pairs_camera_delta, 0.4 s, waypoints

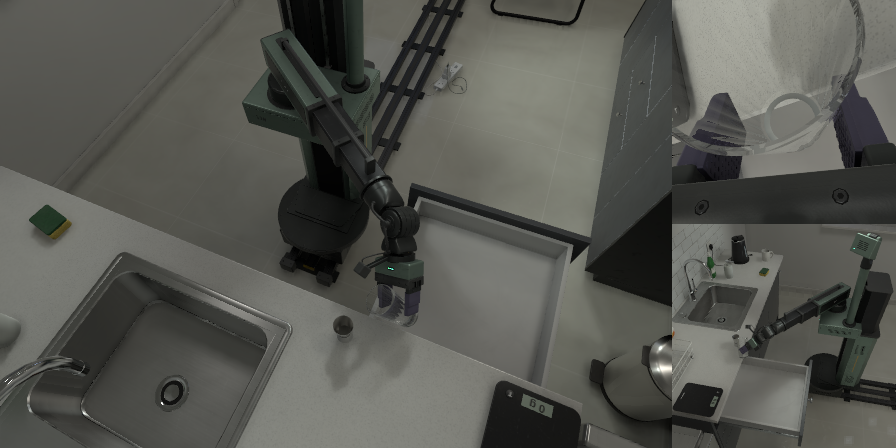R 137 178 907, 1 99 15, -68 -10 72, 61. Camera 1872, -7 -51 -86

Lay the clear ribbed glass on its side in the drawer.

position x=+11 y=-14 z=+17 rotation rx=+3.3 ry=+24.9 rz=+6.8 grip=-10
